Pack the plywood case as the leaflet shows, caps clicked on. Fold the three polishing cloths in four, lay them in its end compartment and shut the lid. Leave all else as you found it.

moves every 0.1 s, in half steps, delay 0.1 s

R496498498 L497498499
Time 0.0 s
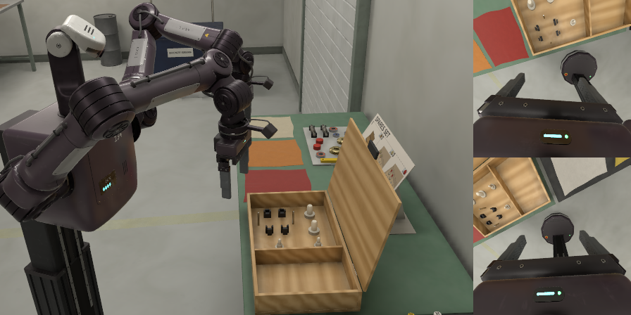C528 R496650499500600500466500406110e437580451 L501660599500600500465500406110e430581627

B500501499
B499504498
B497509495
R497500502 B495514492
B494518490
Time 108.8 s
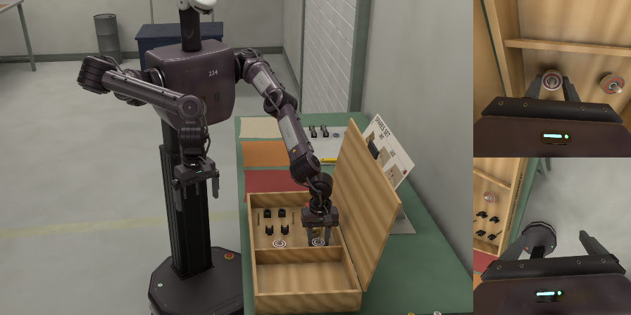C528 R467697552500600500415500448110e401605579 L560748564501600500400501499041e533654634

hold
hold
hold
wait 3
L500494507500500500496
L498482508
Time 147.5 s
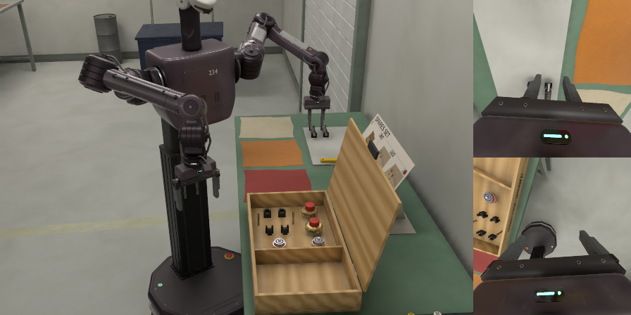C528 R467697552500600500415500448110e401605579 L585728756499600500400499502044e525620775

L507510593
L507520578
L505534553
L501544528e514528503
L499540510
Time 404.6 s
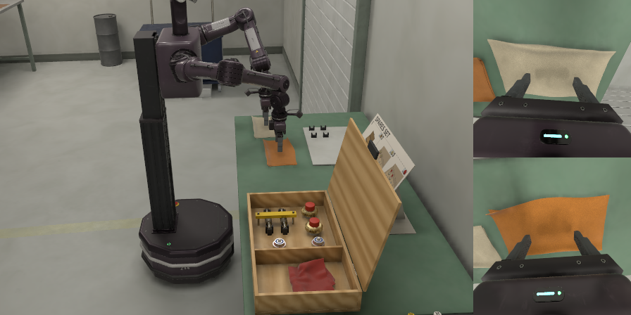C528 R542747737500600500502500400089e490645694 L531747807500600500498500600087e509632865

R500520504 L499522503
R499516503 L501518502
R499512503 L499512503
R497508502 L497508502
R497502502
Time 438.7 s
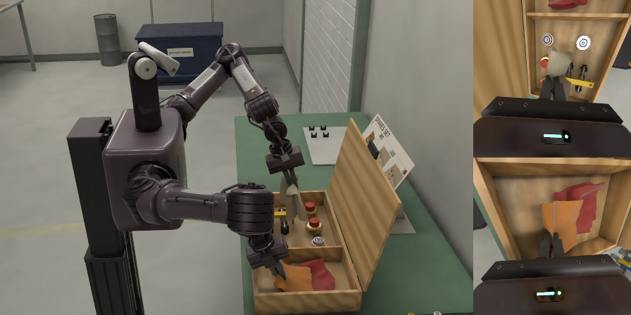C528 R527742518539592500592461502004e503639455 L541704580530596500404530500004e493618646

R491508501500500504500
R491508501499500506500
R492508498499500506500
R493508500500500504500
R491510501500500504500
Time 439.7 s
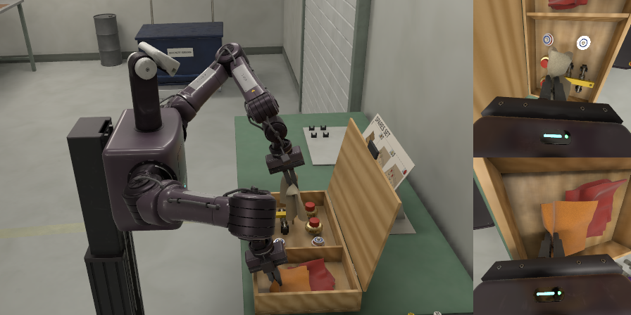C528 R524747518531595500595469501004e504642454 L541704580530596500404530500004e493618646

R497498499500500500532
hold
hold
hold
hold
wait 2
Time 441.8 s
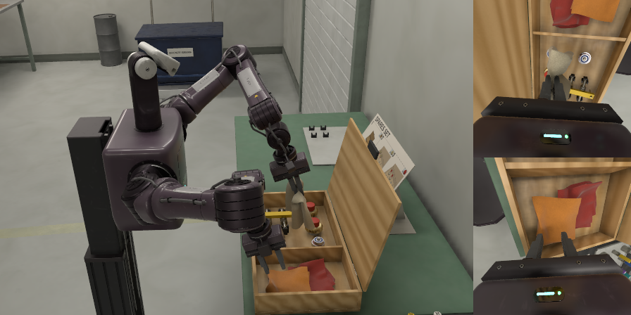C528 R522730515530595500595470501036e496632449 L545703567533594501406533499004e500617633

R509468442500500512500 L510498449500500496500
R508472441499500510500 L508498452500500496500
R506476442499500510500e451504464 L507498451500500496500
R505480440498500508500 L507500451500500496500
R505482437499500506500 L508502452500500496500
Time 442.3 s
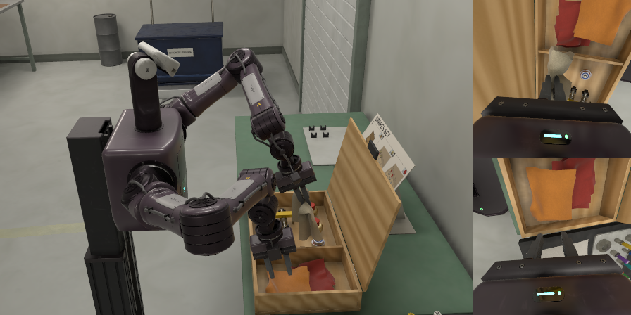C528 R524722499520598501598480502036e480634435 L548703552536593501407536499004e503616619

R500488436500500507500 L508500452498500494500
R499490434498500508500 L507500451498500494500
R497490436499500510500 L505500452500500496500
R498492437499500510500 L506500454500500496500e500504448
R498492440498502508500 L505500456500500496500e497502450
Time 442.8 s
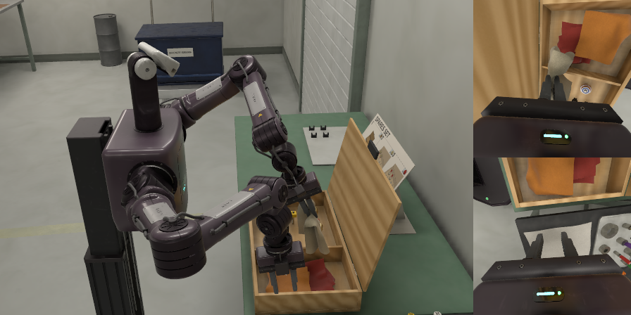C528 R525718480513599501599487502036e468640427 L551704537540592501408540499004e505618605

R498492444498502508500e482498495 L506500461500500496500
R499492453499500506500e486486500 L505500466
R501494464498500504500e490488499 L503500472498500497500
R500494474499500503500e493490500 L502498480
R498496482e496494500 L501498487
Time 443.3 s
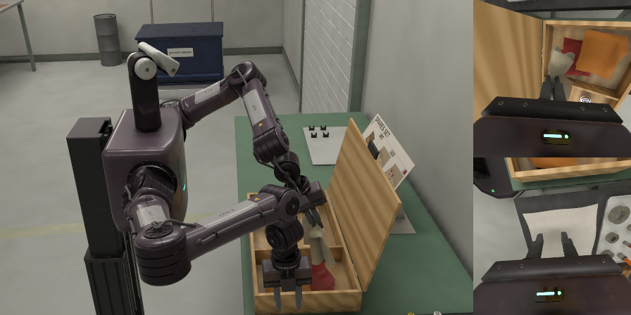C528 R526717466506600500600494501036e462640425 L553704526543590501410543498004e505619594

R496496490 L500498496
hold
L497498502
hold
hold
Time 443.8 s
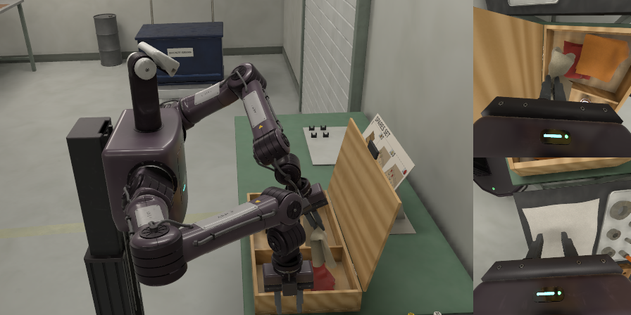C528 R526716463505600500600495501036e460640424 L553704524543590500410543498004e504619592

hold
R498498504
hold
hold
hold
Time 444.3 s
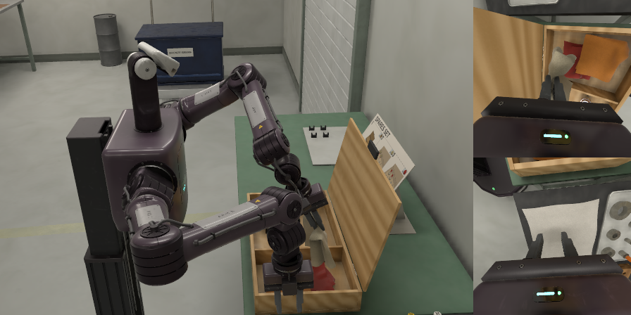C528 R526717463505600500600495501036e461640424 L553704524543590500410543498004e504619592

hold
hold
hold
hold
hold
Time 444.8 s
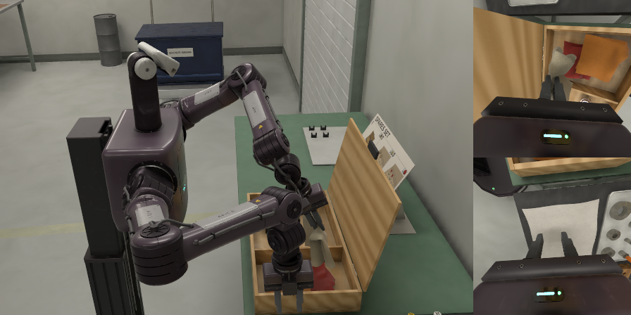C528 R526717463505600500600495502036e461640424 L553704524543590500410543498004e504619592

hold
hold
hold
hold
hold
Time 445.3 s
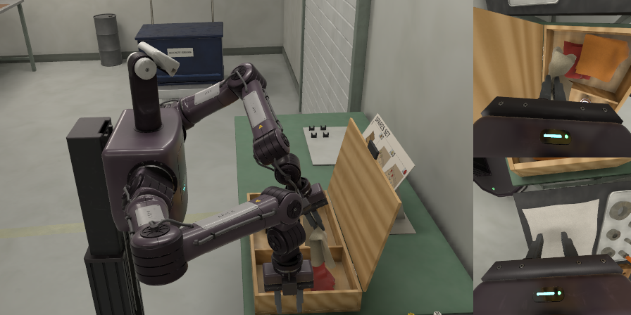C528 R526717463505600500600495502036e461640424 L553704524543590500410543498004e504619592

hold
L503502501
L509504499
L516508499
L521512499
L524516497
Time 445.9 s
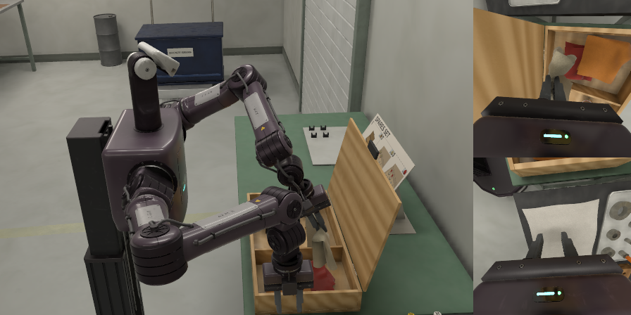C528 R526716463505600500600495501036e461640424 L556705524543590500410543498004e505620591

L528518496502500499500
L528524496
L524528497
L517532501499500498500
L511534502498500497500
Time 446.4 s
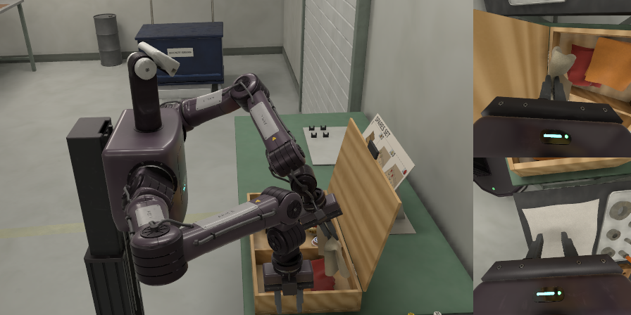C528 R526717463505600500600495502036e461640424 L563712522543590501410543499004e506626587

L507536503500500496500
L507538503500500496500
L500538500500500496500
L490536504
L481532503501500497500
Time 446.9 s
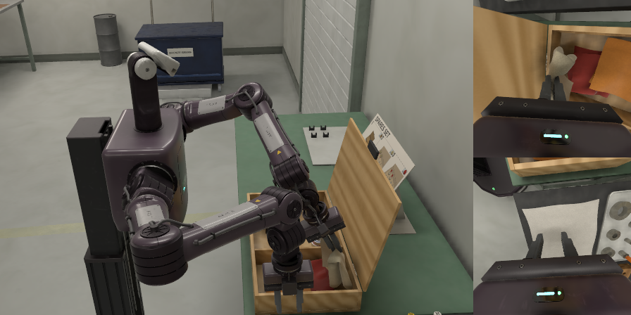C528 R526716463505600500600495502036e460640424 L566723522546589501411546499004e509632585

L475528502500500496500e509528504
L466524503e513532509
L464516504e511528510
R499498503 L463512502
L463512502
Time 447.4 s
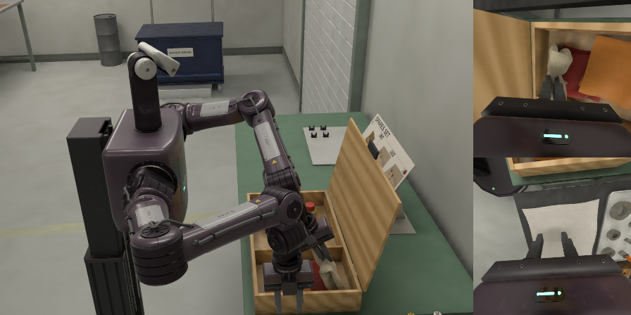C528 R526716463505600500600495502036e460640424 L559730522548588501412548499004e511638587

L468508501
L475506502
L481504503
L485502502
hold
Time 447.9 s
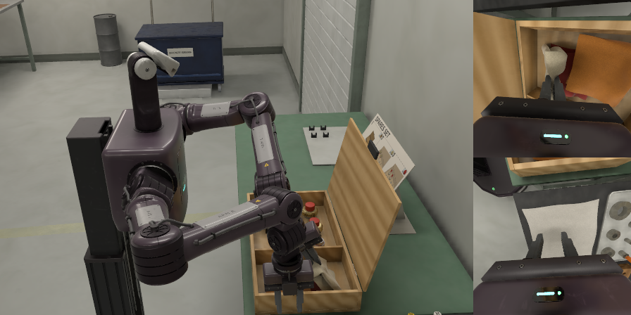C528 R526717463505600500600495501036e461640425 L552733522548588501412548499004e512640587

hold
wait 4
L497500502
L492502503
L488502503
L487502501
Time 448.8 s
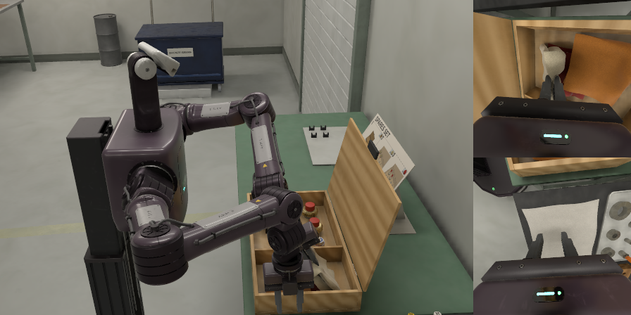C528 R526717463505600500600495502036e461640425 L550734522548588501412548499004e512640587

L488502500
L487502501
L488502503499500498500
L488502503
L488502503
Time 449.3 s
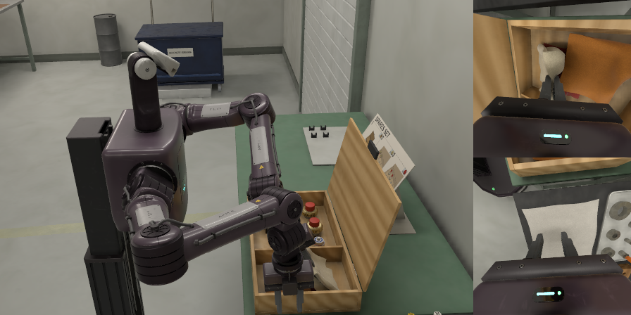C528 R526717463505600500600495501036e461640425 L547735522549587501413549499004e512640587

L488502500
L488504500
L487504501501500497500
L488502503
L488502503
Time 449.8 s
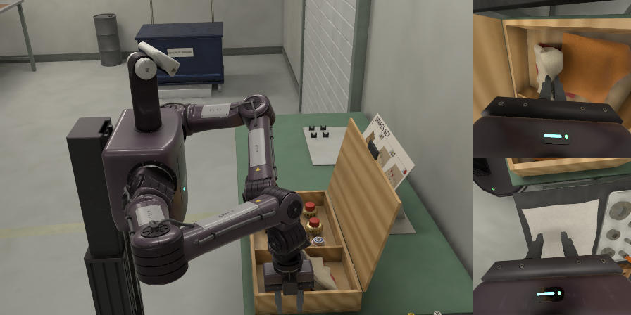C528 R526717463505600500600495501036e461640425 L544736522550587501413550499004e512641586

L489504502
L488504500
L487502501
L487502501
L489504502
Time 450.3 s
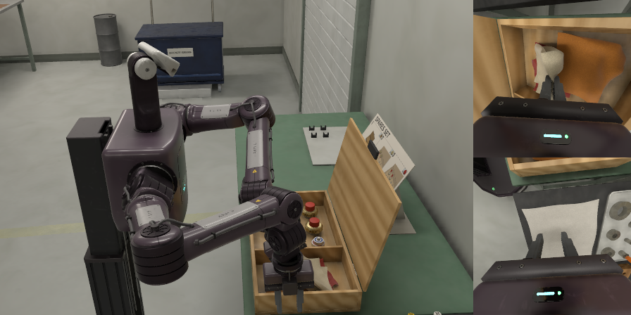C528 R526717463505600500600495502036e461640425 L542737522550587501413550499004e511642586

L489504502
L488504503
L488504503
L489506502
L489506502
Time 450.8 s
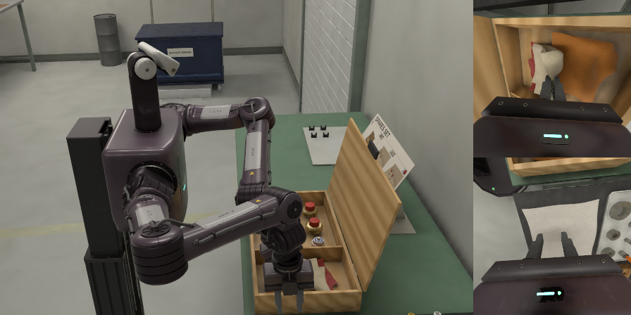C528 R526717463505600500600495502036e461640425 L539739522550587501413550499004e511642585

L489506502
L489504502
L489504502
L489504502
hold
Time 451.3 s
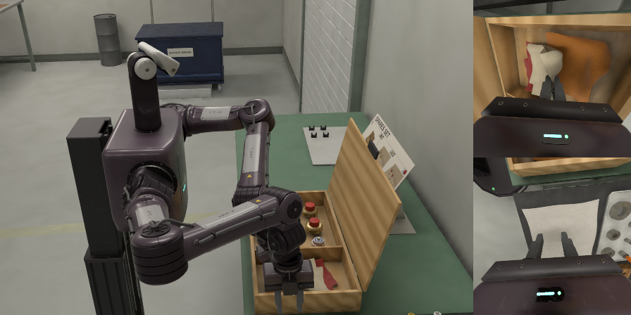C528 R526717463505600500600495501036e461640425 L537741522550587501413550499004e511644584

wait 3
L498498501500500500540
L498498501500500500540
L497498502500500500540
L497498502500500500540
L498498501499500498531
hold
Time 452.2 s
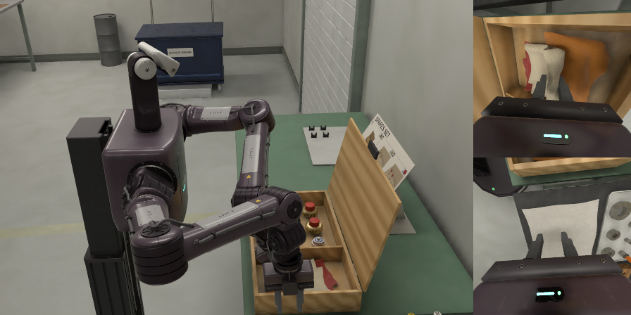C528 R526717463505600500600495502036e461640425 L536741522549587501413549499030e511644584

hold
hold
hold
hold
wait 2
L495494503
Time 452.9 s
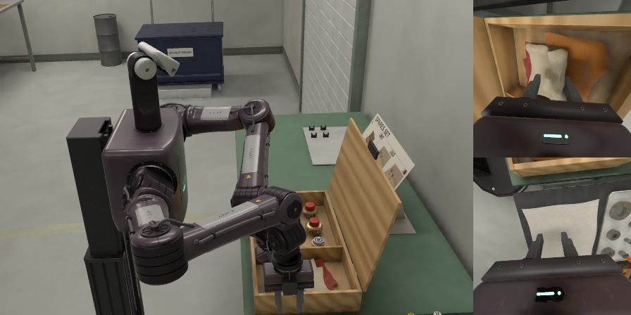C528 R526717463505600500600495501036e461640425 L536741522550587501413550499046e511644584

L490486504
L485478502e496484498
L482474502
L478468502
L476462503e491468501
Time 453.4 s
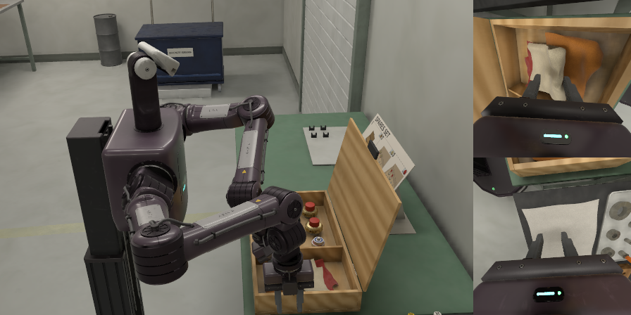C528 R526716463505600500600495502036e461640425 L533736522550587501413550499046e511641584

L480458510499500503500e488454503
L485458514500500504500e491458513
L493462519502500506500e493462519
L498466520500500507500e491460523
L500470519500500507500e493468523
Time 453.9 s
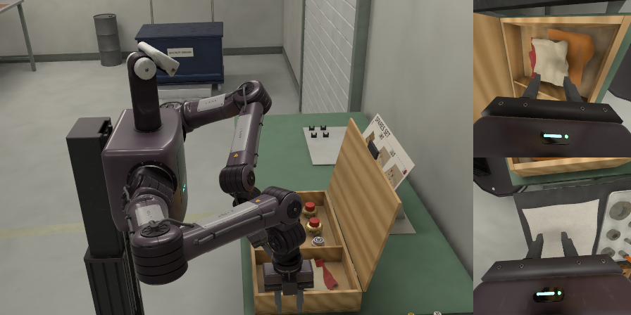C528 R526717463505600500600495502036e461640425 L529726525547588501412547499046e508630587

L499476517
L500482512499500503500
L501488509499500503500
L500492507
hold
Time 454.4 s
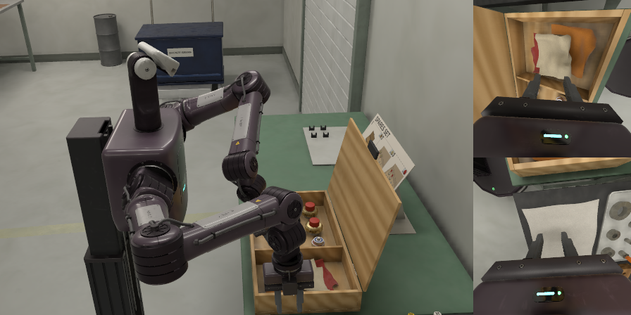C528 R526717463505600500600495502036e461640425 L530720528543590501410543499046e508625592

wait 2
R497496502 L498496501
R497488502e504484502 L498488501e500490496
R497476502e507472503 L497478502e500478496
R499466503e507464503 L497468502e501470497
R497458502e506460501 L497458502e500464500
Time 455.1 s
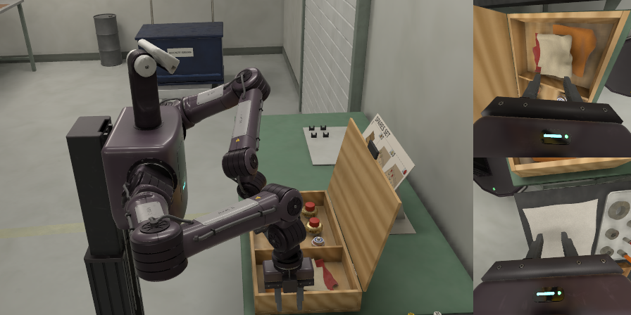C528 R526714463505600500600495502036e461637425 L530718528543590501410543499046e507622593

R497448502e504454502 L499448503e498456501
R497446502e504454502 L499448503e498456501
R498452501e506456501 L497454502e500460500
R498458501e506456501 L497458502e501462497
R498460501e506456501 L498460501e501462497
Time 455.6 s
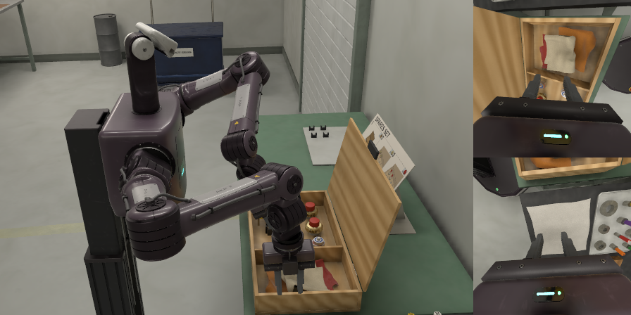C528 R526701463505600500600495502036e461625425 L530705528543590501410543499046e507610593

R498458504e506456501 L499458503e501462497
R498456504e506456501 L498458504e501460497
R497452502e504454502 L497454502e499458498
R497458502e504458502 L497458502e501462497
R497460502e506458501 L497460502e501462497
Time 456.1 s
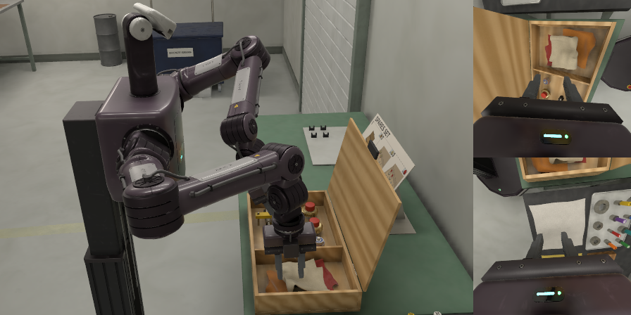C528 R526689463505600500600495501036e461613425 L530693528543590501410543499046e507598593

R498458501e506456501 L499458503e501460497
R498454501e506454501 L498456501e501460497
R497456502e504454502 L497456502e501460497
R497454502e504454502 L497454502e499460498
R497458502e506458501 L498458504e499462498
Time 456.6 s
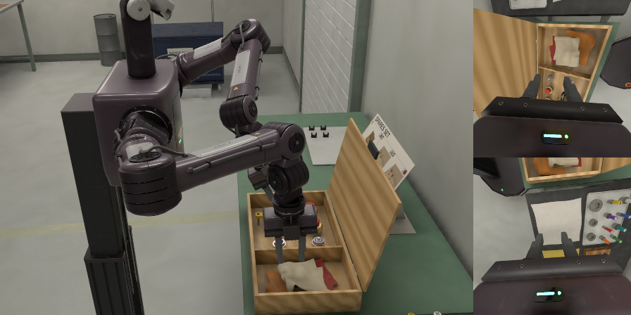C528 R526677463505600500600495501036e461602425 L530681528543590501410543499046e507586593

R497464502e506460501 L498464504e502464496
R498472504e508462502 L497474502e503470493
R499484503e507474503 L498484501e501482494
Re504490502
hold
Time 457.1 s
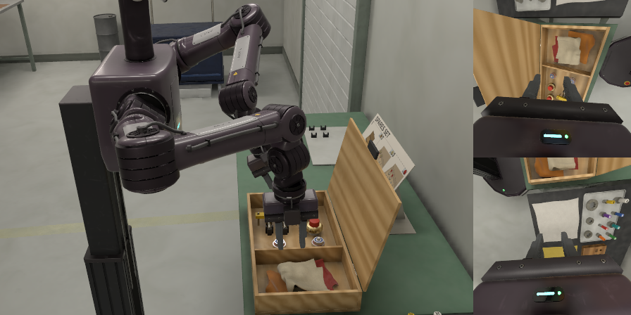C528 R526669463505600500600495502036e461592425 L530673528543590501410543499046e507577592

hold
hold
L505492511498500501500
R497496502 L515484519497502502500
L526478526492502505500
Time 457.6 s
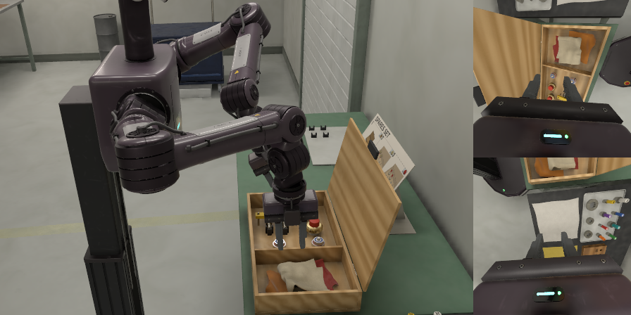C528 R526669463505600500600495501036e461592425 L531672529543590500410543499046e508577594

L535472532488502507500
L543464542483502511500
L549458544478504514500
L551456546476506518500
L552456548476506518500
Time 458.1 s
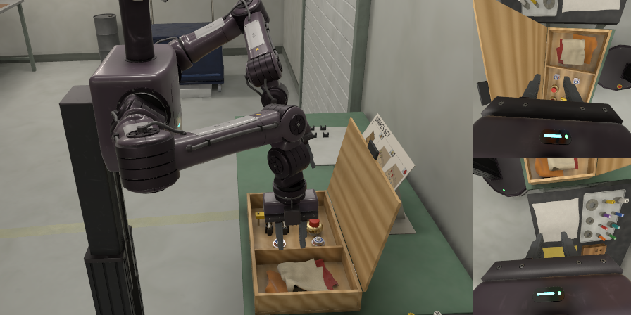C528 R526669463505600500600495502036e461592425 L543663539533593484406533496046e508576617

L553456547476504515500e483512577
L557458545478504514500e484512560
L561466544480504513500e489514542
L564474545483502511500
L567484543483502511500
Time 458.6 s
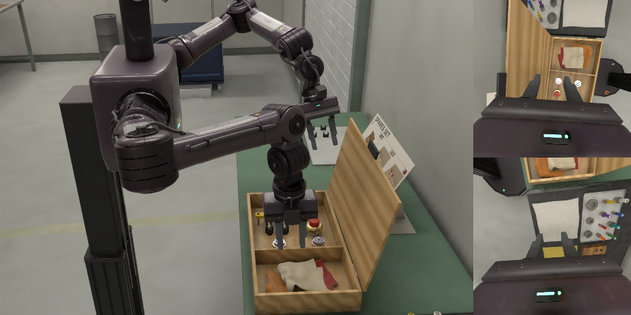C528 R526669463505600500600495501036e460592425 L560653552519591464402518494046e504580638

L572494539480504513500
L573502537479504516500
L571506533477504517500
L569506530476504515500
L563506529480502513500
